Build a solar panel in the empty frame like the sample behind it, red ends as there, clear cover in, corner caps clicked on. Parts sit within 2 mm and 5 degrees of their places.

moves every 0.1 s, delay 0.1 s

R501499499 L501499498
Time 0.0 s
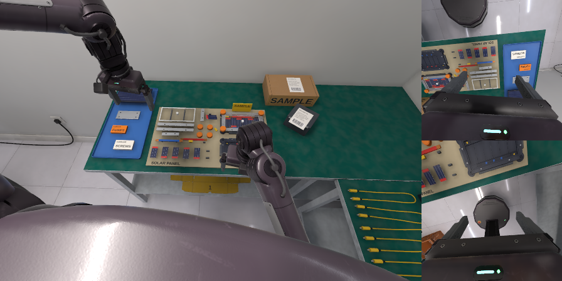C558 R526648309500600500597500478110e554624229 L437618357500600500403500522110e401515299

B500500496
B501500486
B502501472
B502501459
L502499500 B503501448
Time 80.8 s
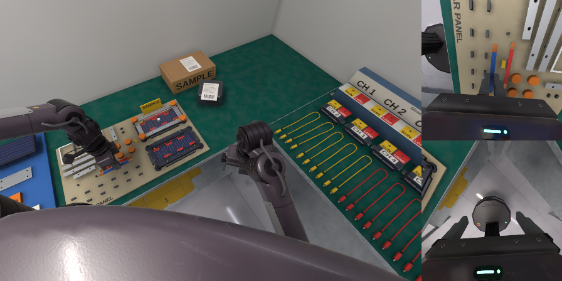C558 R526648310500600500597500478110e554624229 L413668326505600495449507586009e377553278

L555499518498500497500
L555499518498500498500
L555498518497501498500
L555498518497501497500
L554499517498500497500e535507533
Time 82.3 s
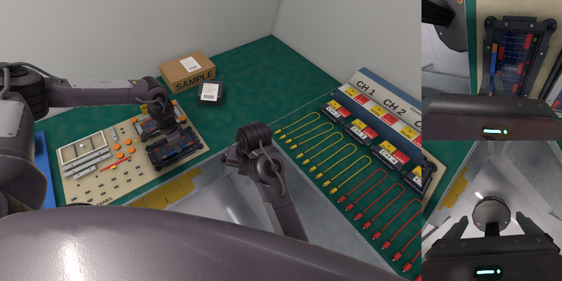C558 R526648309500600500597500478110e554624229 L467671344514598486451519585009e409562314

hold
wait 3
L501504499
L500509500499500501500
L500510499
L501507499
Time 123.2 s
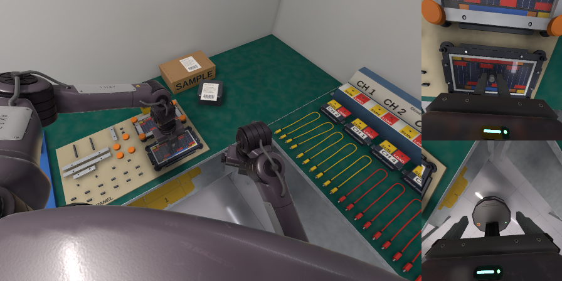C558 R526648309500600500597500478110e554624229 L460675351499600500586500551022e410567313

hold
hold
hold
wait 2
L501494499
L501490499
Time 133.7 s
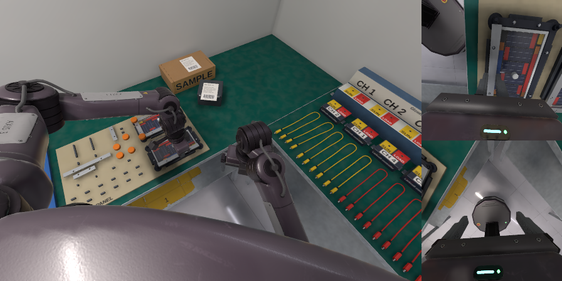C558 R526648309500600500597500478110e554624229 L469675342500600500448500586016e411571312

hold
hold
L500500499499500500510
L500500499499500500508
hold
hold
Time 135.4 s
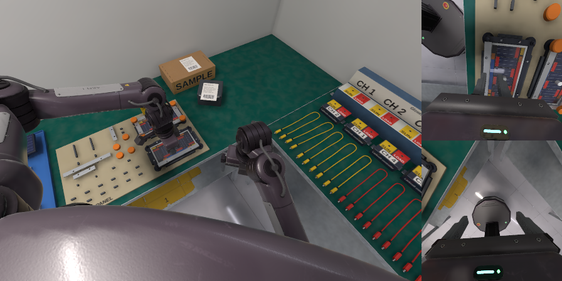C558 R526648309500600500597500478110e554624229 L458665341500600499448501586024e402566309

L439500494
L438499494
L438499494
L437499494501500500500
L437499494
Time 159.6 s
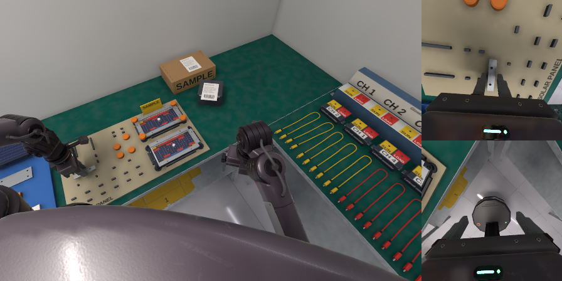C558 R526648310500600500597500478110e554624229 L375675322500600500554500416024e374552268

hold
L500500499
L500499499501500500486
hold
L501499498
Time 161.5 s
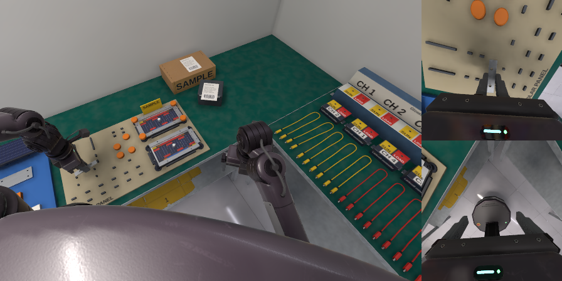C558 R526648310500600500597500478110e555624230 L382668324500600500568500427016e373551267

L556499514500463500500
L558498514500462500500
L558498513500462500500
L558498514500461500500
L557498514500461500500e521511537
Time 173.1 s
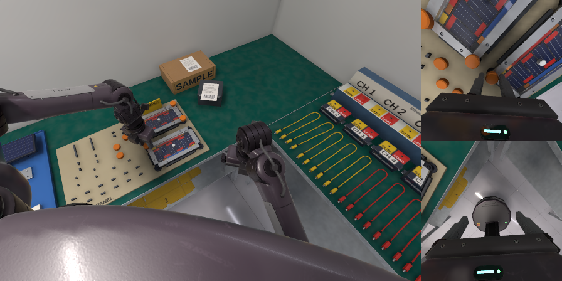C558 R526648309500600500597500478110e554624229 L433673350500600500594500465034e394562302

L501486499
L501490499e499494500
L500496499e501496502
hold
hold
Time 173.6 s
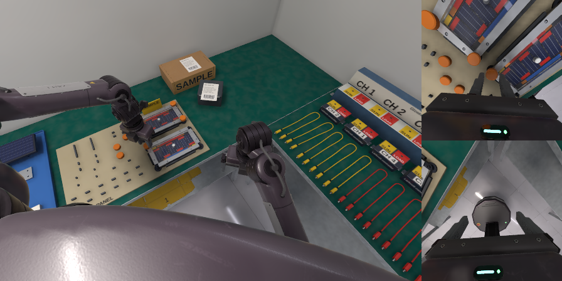C558 R526648309500600500597500478110e554624229 L432669350500600500594500465034e392560301

L501499499
L501499499500500500478
hold
hold
hold
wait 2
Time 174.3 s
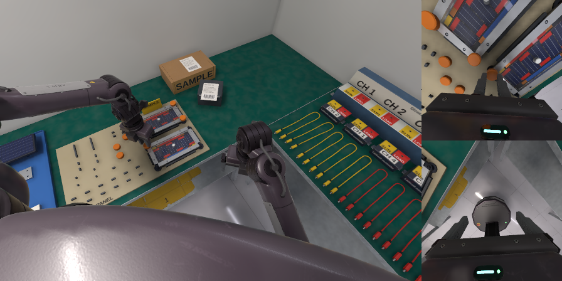C558 R526648309500600500597500478110e554624229 L432669350500600500594500465015e393560301

hold
hold
L501501499
L501504499
L501506498
L501507498
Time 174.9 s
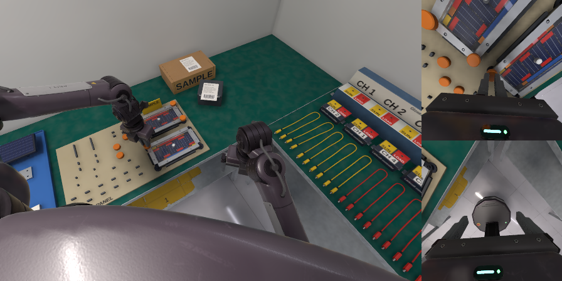C558 R526648309500600500597500478110e554624229 L433670350500600500594500465012e393560302

L500508499
L500511499
L500511498
L500511498500500500500
hold
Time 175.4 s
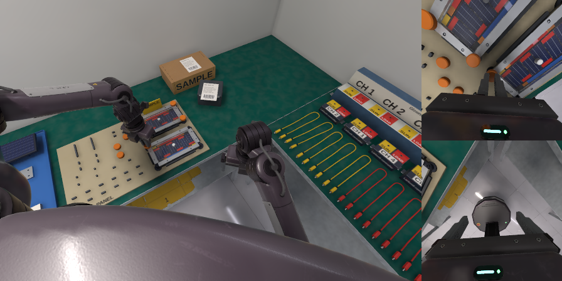C558 R526648310500600500597500478110e554625231 L432671352500600500594500465012e393561304

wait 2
L500507498
L500502498
L500498498
L499493498500500500525
L493488496500501500500
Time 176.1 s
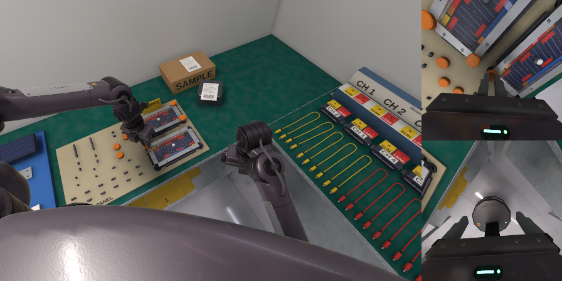C558 R526648310500600500597500478110e554624229 L432670350500600500594500465012e393561302

L485488492501503500500
L471492488501504500500
L459497486500506500500
L454500486500507500500
L457500486500507500500
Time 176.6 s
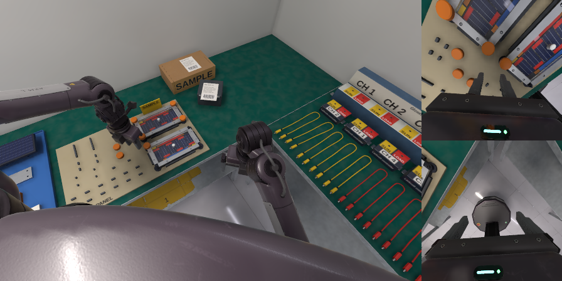C558 R526648309500600500597500478110e554624229 L420666346500600500591500459037e385557293

L468499488500505500500
L480499492500503500500
L491501496
L498503498
hold
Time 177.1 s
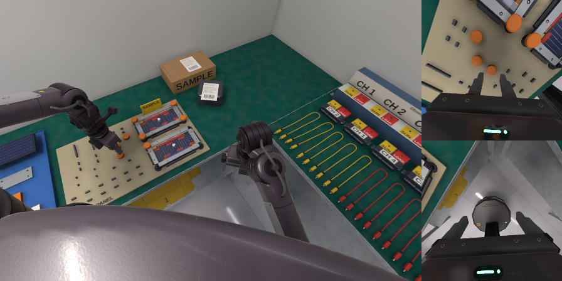C558 R526648310500600500597500478110e554624229 L404667342500600500587500451037e380556285

hold
hold
hold
L501499499
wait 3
L501509499
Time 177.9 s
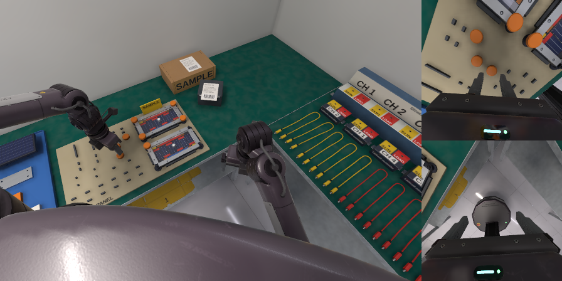C558 R526648310500600500597500478110e554624229 L404668342500600500587500451037e380556285

L501519499
L501519499
L500514500
L500508500
L501504498
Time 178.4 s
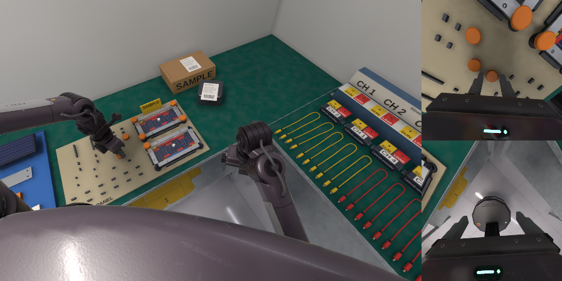C558 R526648310500600500597500478110e554624229 L404676342500600500587500451037e382559288

L501501498
L501500499
hold
L501499500500500501486
hold
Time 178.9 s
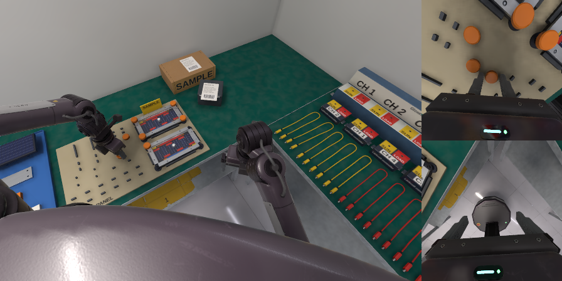C558 R526648310500600500597500478110e554624229 L404677342500600500587500451037e383559289

hold
L500499498
hold
hold
hold
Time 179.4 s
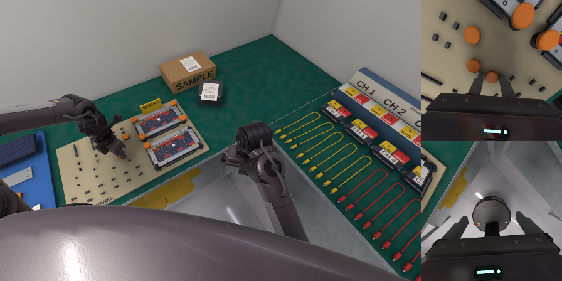C558 R526648310500600500597500478110e554624229 L404677342499600500587501451033e383559289

hold
hold
L501499499500500500493
hold
L501499499500500500504
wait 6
L500494499
L501488499
L508476497
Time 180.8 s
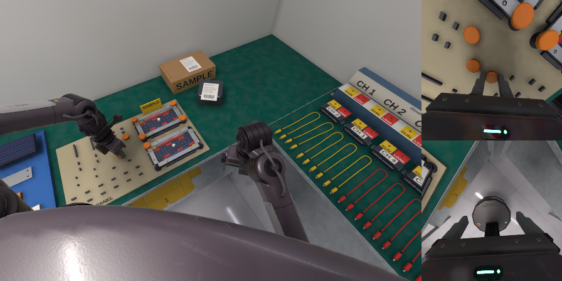C558 R526648310500600500597500478110e554624229 L404676342499600500587500451029e383559288

L518468493
L531477488e499493500
L543492484e504498508
L553499482e509504515
L558500480500499500500e513506520
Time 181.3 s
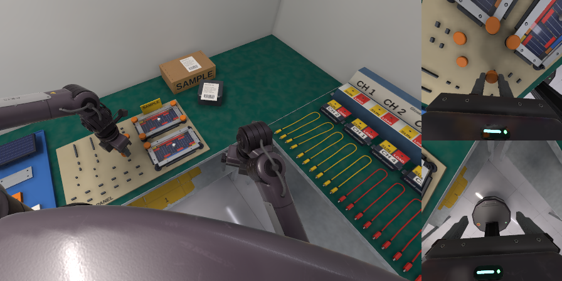C558 R526648310500600500597500478110e554624229 L417666338499600500587501451029e381556287

L555499481
L547499483
L534499486
L522500491
L511502496
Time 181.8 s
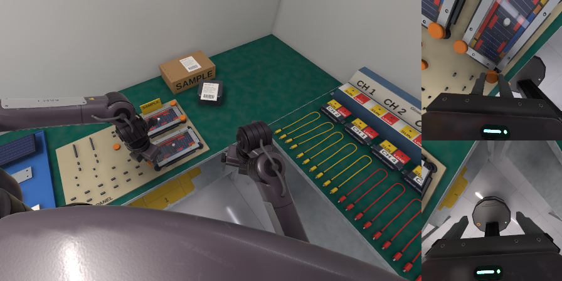C558 R526648310500600500597500478110e554624229 L443666328499600500588501452029e388559297

L503504498
L501503499
L501502499
hold
L500499499
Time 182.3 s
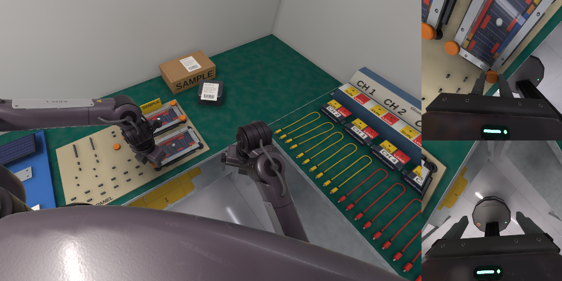C558 R526648310500600500597500478110e554624229 L446668327500600500588500452029e390560298

hold
hold
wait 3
L501503499
L501508499
L501508499499500500500
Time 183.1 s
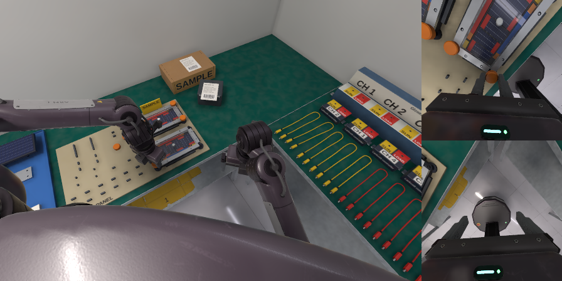C558 R526648310500600500597500478110e554624229 L446669327499600500588500452029e390560299

L501505499
L501504498
hold
L500501499
hold
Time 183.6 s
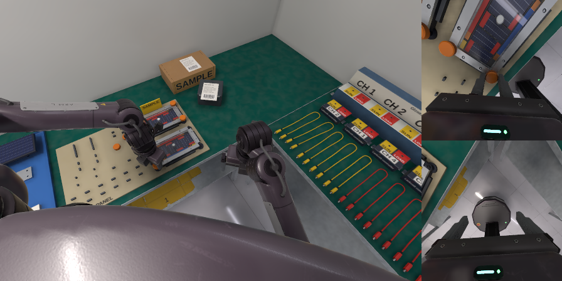C558 R526648310500600500597500478110e554624229 L446672327500600499588500452029e391562299

L500501499
hold
hold
L501501499500500500510
L501501499500500500505
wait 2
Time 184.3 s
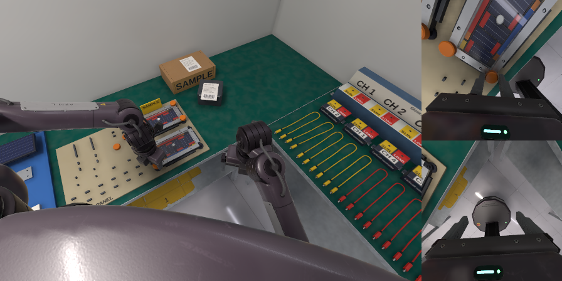C558 R526648310500600500597500478110e554624230 L446672327500600499588500452038e391562300

L501495499
L500488499
L500487499
L500494498501500500500
hold
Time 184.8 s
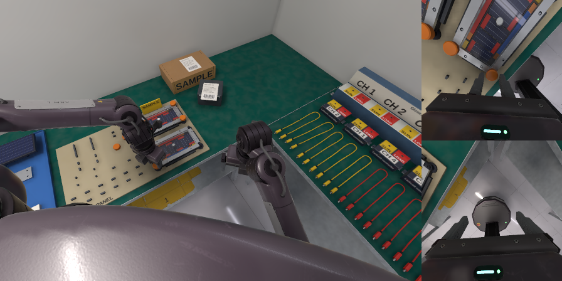C558 R526648310500600500597500478110e554624229 L446668327500600500588500452034e390561299

hold
hold
L501499499500500500478
hold
hold
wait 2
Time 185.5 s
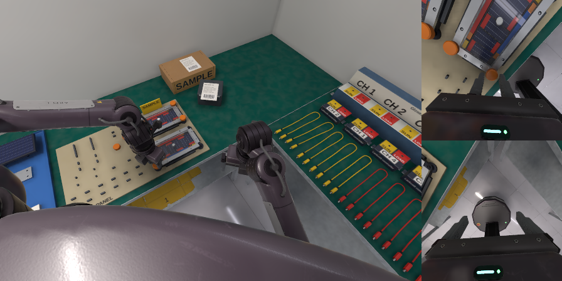C558 R526648310500600500597500478110e554624229 L446668327500600500588500452027e390561298

hold
L500501499
L500504499
L501506499
L501507499
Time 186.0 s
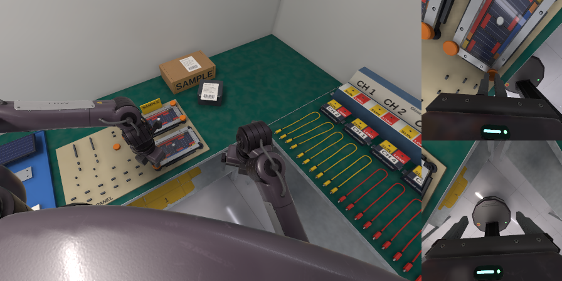C558 R526648310500600500597500478110e554624229 L446669327500600500588500452012e390561298

L501508499
L500511499
L501511498
hold
hold
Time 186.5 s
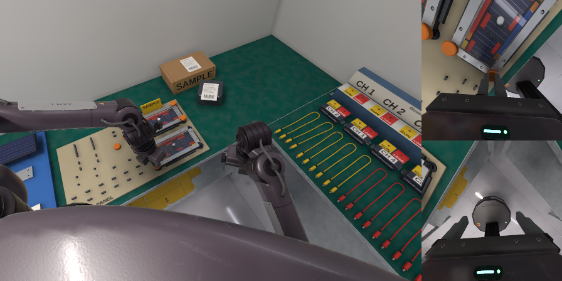C558 R526648310500600500597500478110e554625231 L446671329500600500588500452012e390562300

L501507498
L501502498
L501498498
L500493499500499500525
L495488503500498500500
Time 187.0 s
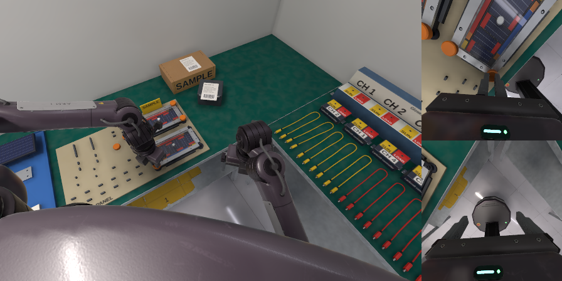C558 R526648310500600500597500478110e554624230 L446670327500600500588500452012e390561299

L489488509500496500500
L478493519501492500500
L468497528501489500500e496493496
L461499534500486500500
L457499538500484500500
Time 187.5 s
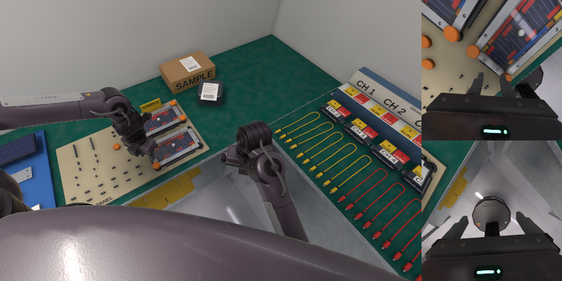C558 R526648310500600500597500478110e554624230 L436666336500600500593500463037e387558296

L456499539500484500500
L457499538500485500500
L460499534501486501500
L466499530501488501500
L476499522501491501500
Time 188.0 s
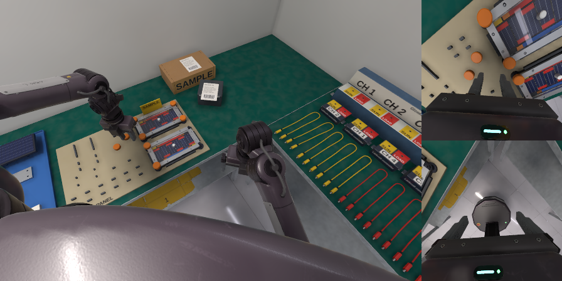C558 R526648309500600500597500478110e554624229 L413667357500600500600500492037e389559298

L485499513500494500500
L493501505
L498502500
L501501498501500501500
L501500498
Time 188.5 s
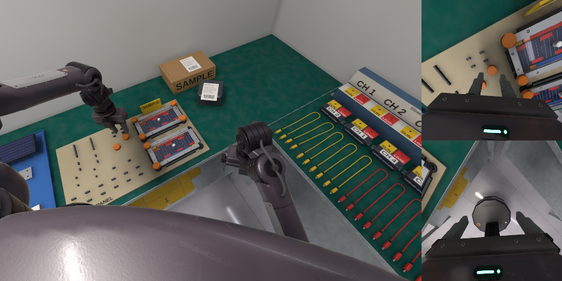C558 R526648309500600500597500478110e554624229 L405667365500600499600500502037e393560301

hold
hold
L501499499
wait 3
L501509499
L501518500
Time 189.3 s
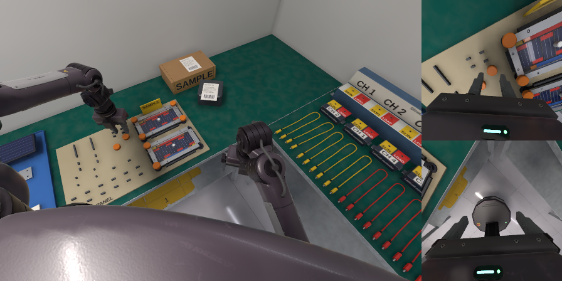C558 R526648309500600500597500478110e554624229 L405668365500600500600500502037e393560301

L501518500
L501514499
L501509498
L501504498
L501501499
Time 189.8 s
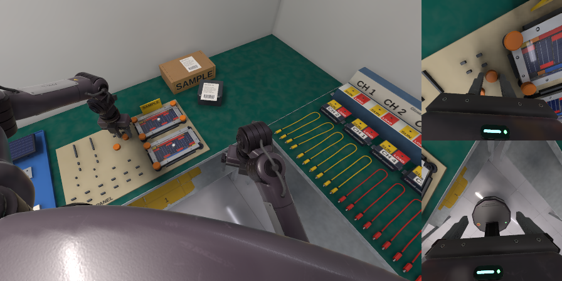C558 R526648309500600500597500478110e554624229 L405676365500600500600500502037e396565303

hold
hold
L501499499500500500486
hold
hold
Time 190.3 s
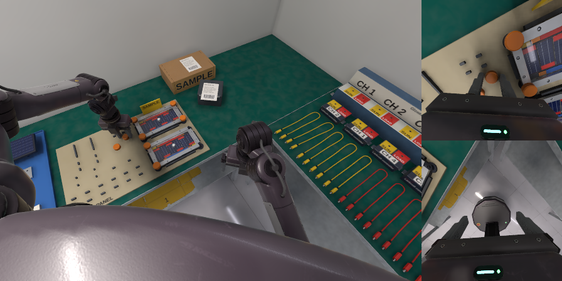C558 R526648309500600500597500478110e554624229 L405677365500600500600500502037e396565303

hold
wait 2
L500498499500500500493
hold
L501499499500500500504
hold
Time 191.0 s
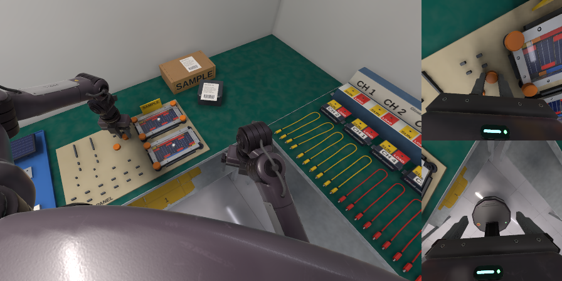C558 R526648309500600500597500478110e554624229 L405677365500600500600500502029e396565304

L501499498
hold
hold
hold
L501494499
L502488499
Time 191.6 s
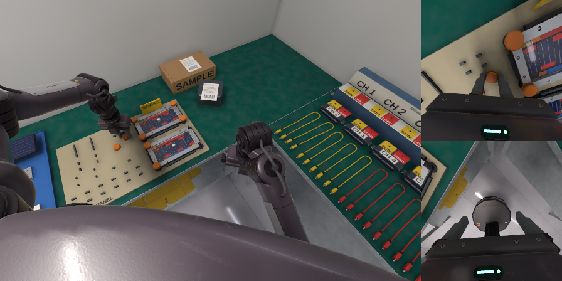C558 R526648309500600500597500478110e554624229 L405677365500600500600500502029e396565304

L508475500500495500500
L517466501500489500500e496486499
L531475503500481500500e504492505
L544491505500474500500e515503514
L554499507500467500500
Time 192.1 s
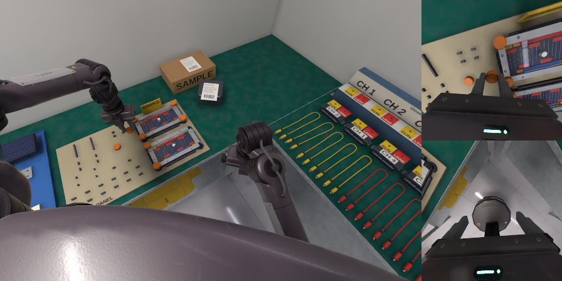C558 R526648310500600500597500478110e555624229 L415665367500600500597500524029e394560303

L561500509500463500500
L562500508499462500500
L562500508500461500500
L561500508500461500500
L561500508500462500500
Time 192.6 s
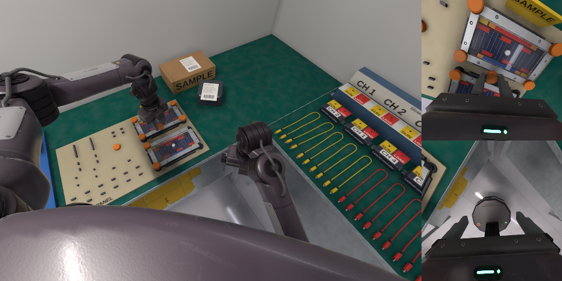C558 R526648309500600500597500478110e554624229 L448666371500600500558500582029e410567313

L556499507500465500500
L548499506500470500500
L534499504501478500500
L522499502501486500500
L510501500500493500500
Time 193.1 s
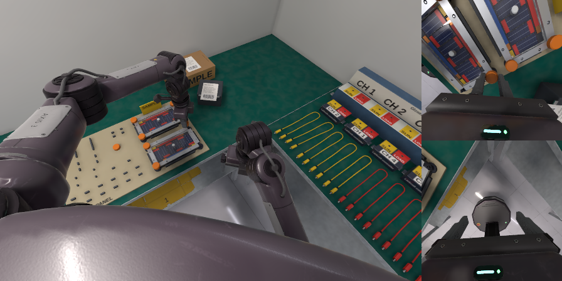C559 R525648309500600500597500478110e554624229 L473666375500600500506500600029e430572319

L503503499
L500503499
L500502498
L500500498
hold
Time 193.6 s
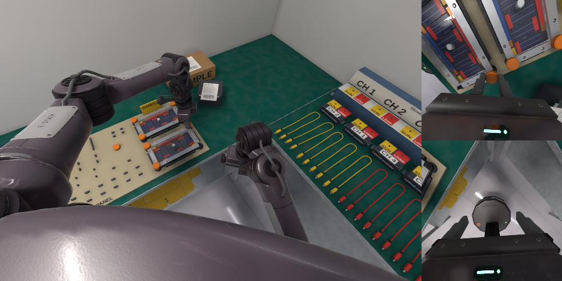C558 R526648309500600500597500478110e554624229 L475668375500600500503500600029e434574320

hold
hold
hold
hold
hold
L500499498
hold
hold
hold
hold
hold
L500498499
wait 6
L500504498
L501508498
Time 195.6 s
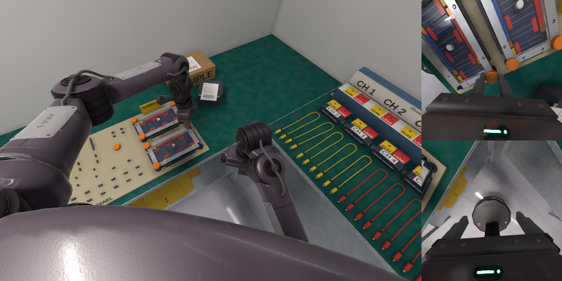C558 R526648309500600500597500478110e554624229 L475668375500600500503500600029e433573320

L501507498
L500505498
L500504498
L500502498
hold
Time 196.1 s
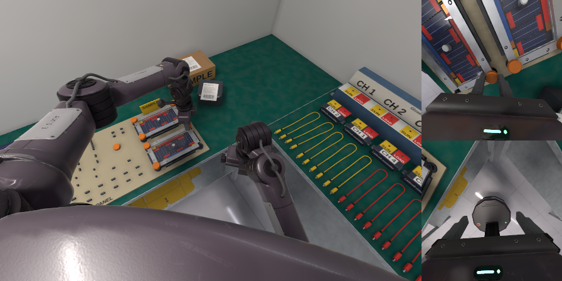C558 R526648309500600500597500478110e554624229 L475672375500600500503500600029e435575319

L500501499
hold
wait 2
L501501498500499500510
L501501498501499500505
hold
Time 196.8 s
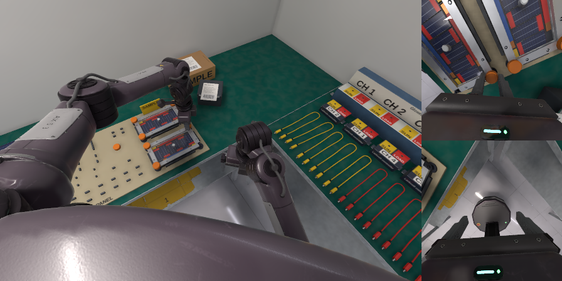C558 R526648309500600500597500478110e554624229 L475672375500600500502500600029e435575320

L500501498
hold
hold
L501494499
L500488499
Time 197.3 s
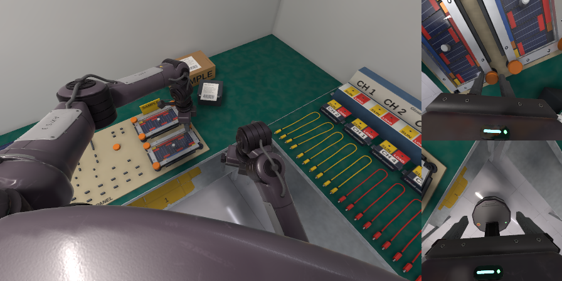C559 R526648309500600500597500478110e554624229 L475672375500600500502500600034e434576319

L500487498
hold
L501498498
L501499499500500500478
hold
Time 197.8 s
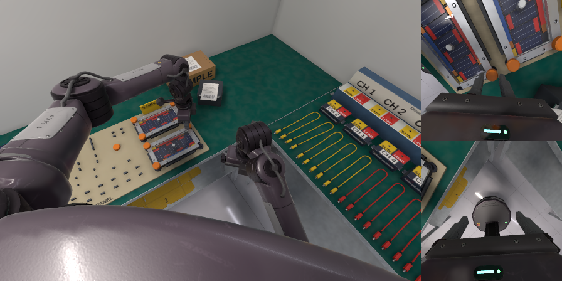C558 R526648309500600500597500478110e554624229 L475669375500600500502500600034e433574319

hold
hold
hold
hold
L501500498
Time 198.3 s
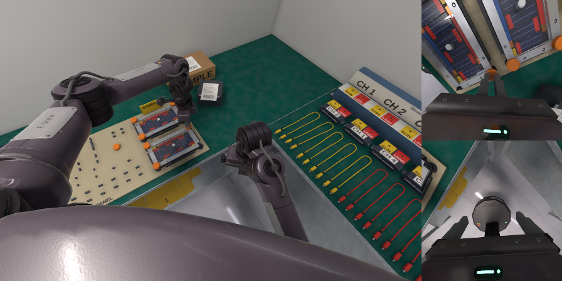C558 R526648309500600500597500478110e554624229 L475669375500600500502500600012e433574319

L501503498
L500505498
L500506498
L500507499
L500510499
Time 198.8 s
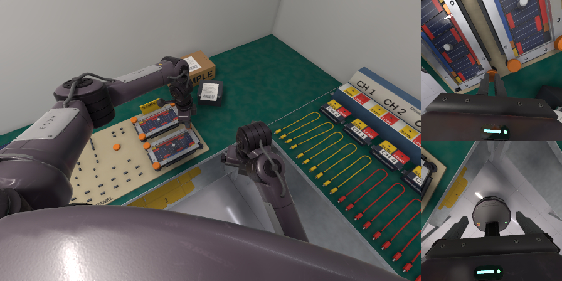C558 R526648309500600500597500478110e554624229 L475670376500600501502499600012e434575320

L500511498
L500511499
hold
hold
L500507499
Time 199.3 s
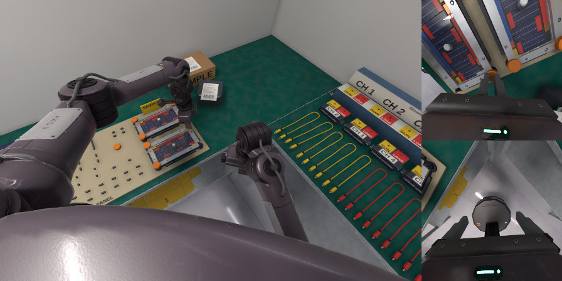C558 R526648310500600500597500478110e554624231 L475671377500600500502500600012e435575321

L500502499
L500498499500500500500
L499493498500500500525
L493488496e490492501
L485487493
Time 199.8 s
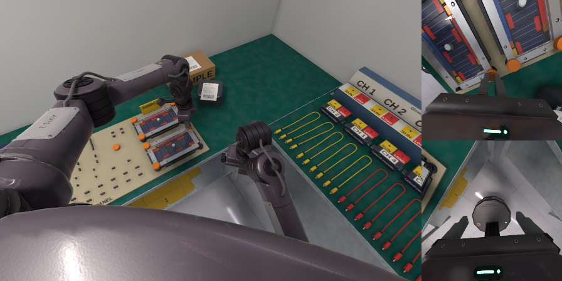C559 R526648309500600500597500478110e554624229 L474669375500600500502500600012e434574319

L472492489
L460497486
L451500484500499500500
L446500482
L444500481500499500500
